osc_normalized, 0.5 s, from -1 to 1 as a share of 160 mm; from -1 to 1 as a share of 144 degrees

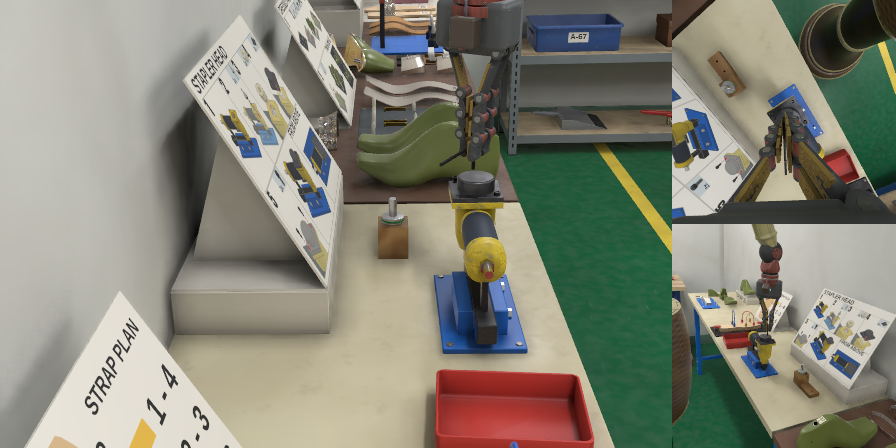R 500 83 1008, 2 0 -100, -88 48 -1, 3. Base. Camera 583 1171 1355, 8 -92 -39, -100 -7 -3

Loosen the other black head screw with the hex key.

[-0.053, 0.048, 0.001, 0.004, 0.003, -0.398, 1.00, 0.000, 0.000, 0.000]
